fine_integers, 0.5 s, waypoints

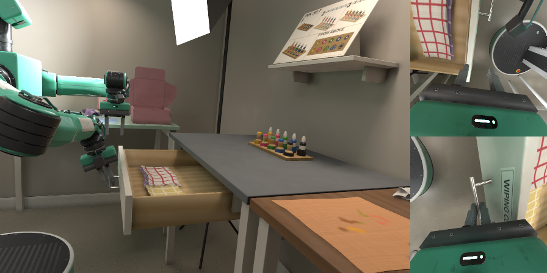R 428 -236 701, 36 0 -93, 93 0 36, 10. L 443 -52 849, 0 0 -100, -100 2 0, 46. Base. Camera 418 -1161 1040, 35 92 -17, 94 -34 8
42788,-23595,70053,20255,20185,3774,987,44254,-5199,84936,21993,-22432,-77,4587,0,0,0

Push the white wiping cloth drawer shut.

62955,-23619,70016,18571,18281,6281,774,44300,-5192,84908,21985,-22423,-95,4587,5,-5,2
